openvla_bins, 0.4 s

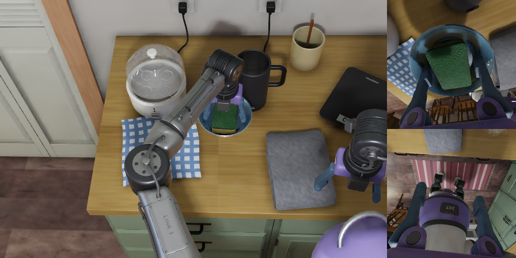R 314 122 998, 5 53 85, 97 18 -17, 100. L 86 -38 1340, 5 53 85, 99 8 -11, 87. Camera 1228, -5 -53 -85

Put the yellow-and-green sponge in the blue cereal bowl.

128 128 128 128 128 128 255 57 141 128 128 120 114 176
